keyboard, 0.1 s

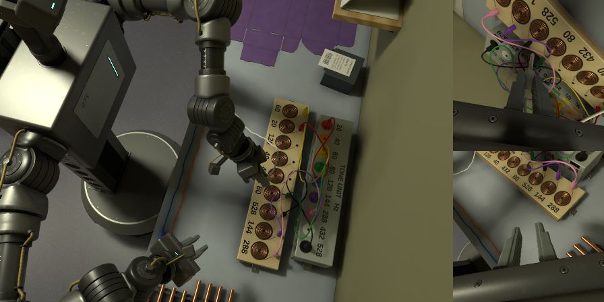R -67 926 107, 51 75 43, 65 0 -76, 22. L 106 942 281, 51 80 -32, -6 41 91, 12. Base. Camera 1138, 0 93 36, 100 0 0

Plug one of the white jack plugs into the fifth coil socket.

L> d15 r5 w9 i4 e2 l4 x12
